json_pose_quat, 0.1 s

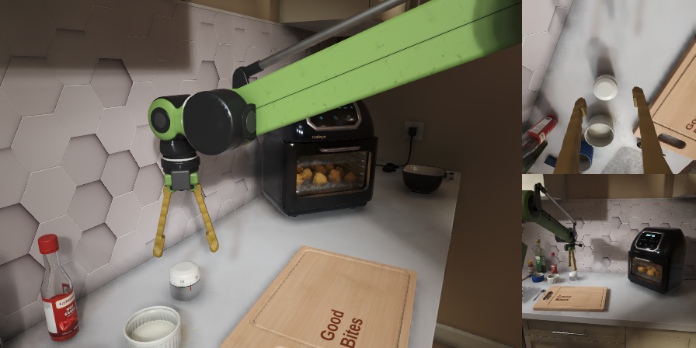R 871 22 108, 0 -1 -100, -75 -66 0, 91. Camera 428 483 444, 49 -82 -29, -86 -51 0
{"arm": {"position": [0.871, 0.022, 0.108], "rotation": [0.003, 0.912, -0.410, 0.002], "gripper": 0.091}}

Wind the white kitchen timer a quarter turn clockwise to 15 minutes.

{"arm": {"position": [0.842, 0.021, 0.144], "rotation": [0.002, 0.912, -0.410, 0.002], "gripper": 0.096}}
